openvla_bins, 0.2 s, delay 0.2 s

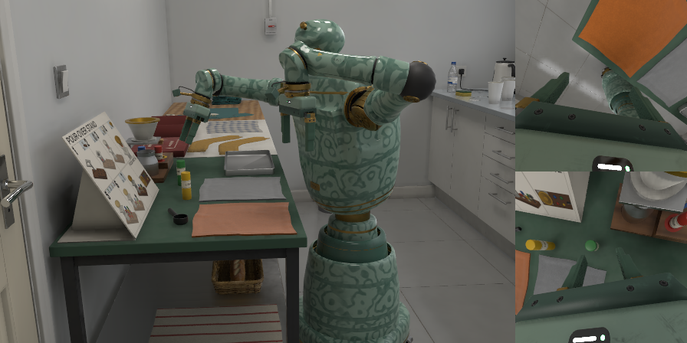R -240 -109 1778, -36 93 5, -44 -22 87, 54. L 103 -75 1367, 2 97 25, -43 -22 87, 110. Base. Camera 492, -2 -97 -25

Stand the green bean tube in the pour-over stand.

125 137 128 128 128 128 124 128 128 128 128 128 128 255 128 128 128
